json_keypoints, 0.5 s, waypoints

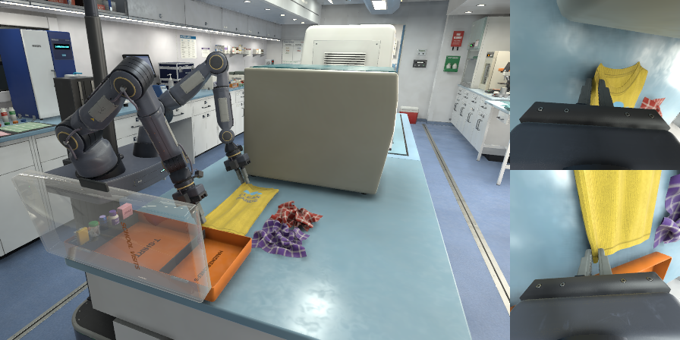R 448 -99 28, 41 0 -91, 91 -1 41, 12. L 444 296 26, 41 0 -91, 91 1 41, 12. Base. Camera 989 -946 579, -35 87 -34, 93 38 2
{"right": {"points": [399.4, -99.2, 137.2, 433.7, -98.7, 21.1, 462.5, -99.0, 33.9]}, "left": {"points": [395.0, 296.5, 135.7, 459.0, 296.1, 33.0, 429.6, 295.9, 19.7]}, "base": [0.0, 0.0, 0.000]}

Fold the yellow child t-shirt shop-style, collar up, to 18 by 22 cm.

{"right": {"points": [392.9, -98.4, 146.8, 407.3, -98.4, 24.5, 459.6, -98.8, 43.2]}, "left": {"points": [388.4, 296.3, 145.5, 456.2, 295.8, 42.6, 403.3, 295.7, 23.2]}, "base": [0.1, -0.1, 0.000]}
